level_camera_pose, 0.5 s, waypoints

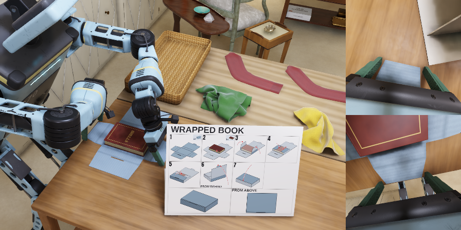R -277 978 997, -13 99 5, -35 0 -94, 110. L 20 976 880, 40 90 -15, -35 0 -94, 110. Base. Camera 991, 3 67 74, 100 -4 0
R431744499487599505465500406110 L505744470540590485465500406110 B500500500

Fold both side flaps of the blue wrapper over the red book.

R431745499486599505465500406102 L505744470539591485465499406101
